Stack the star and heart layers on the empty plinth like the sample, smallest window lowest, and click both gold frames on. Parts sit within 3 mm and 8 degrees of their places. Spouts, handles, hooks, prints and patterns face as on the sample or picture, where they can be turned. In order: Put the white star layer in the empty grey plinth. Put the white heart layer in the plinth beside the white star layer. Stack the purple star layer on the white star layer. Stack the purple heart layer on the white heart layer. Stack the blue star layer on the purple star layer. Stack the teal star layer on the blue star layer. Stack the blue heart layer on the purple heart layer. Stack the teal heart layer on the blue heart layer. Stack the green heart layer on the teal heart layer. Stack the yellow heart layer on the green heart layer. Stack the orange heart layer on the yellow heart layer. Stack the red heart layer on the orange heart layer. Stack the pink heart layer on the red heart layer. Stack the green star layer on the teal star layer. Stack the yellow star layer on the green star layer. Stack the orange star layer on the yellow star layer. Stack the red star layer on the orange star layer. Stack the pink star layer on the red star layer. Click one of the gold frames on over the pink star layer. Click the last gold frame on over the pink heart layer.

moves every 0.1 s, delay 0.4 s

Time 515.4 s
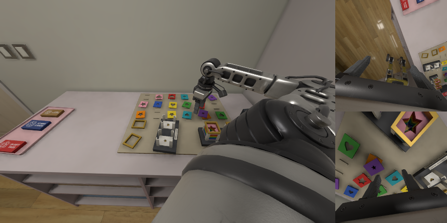C540 R539590365497600504438501421058e595539316 L382494260500600500563500577110e418473207 E450540

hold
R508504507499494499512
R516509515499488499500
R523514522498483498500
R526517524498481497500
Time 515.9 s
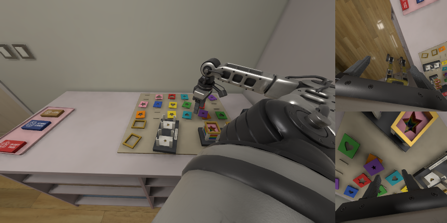C540 R539590365497600504438501421058e595539316 L382494260500600500563500577110e418473207 E450540

R520518518499486498500
R512516511500493499500e497502504
R505511504
R501505502500499500500
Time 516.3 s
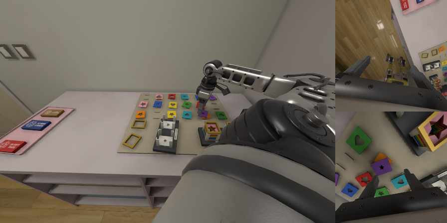C540 R546594372499600501454500411070e595538317 L382494260500600500563500577110e418473207 E450540

R500501500
hold
hold
hold
